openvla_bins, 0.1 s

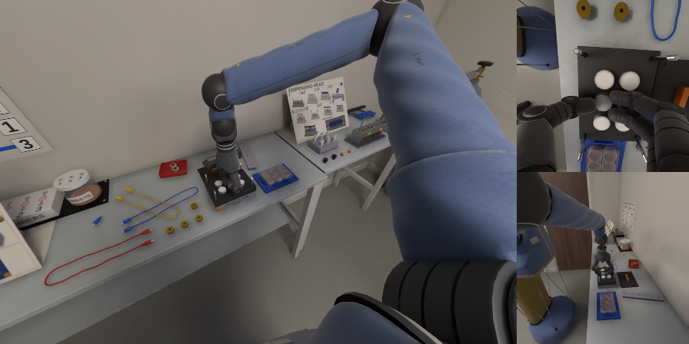R -104 53 730, 0 74 67, -49 -58 65, 19, tips 0 -22 158, 15 19 160, -15 20 160. Base. Camera 591, 0 -75 -66

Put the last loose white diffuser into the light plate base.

128 128 128 128 128 128 43 128 128 128 128 129 128 128 128 128 128 128 128
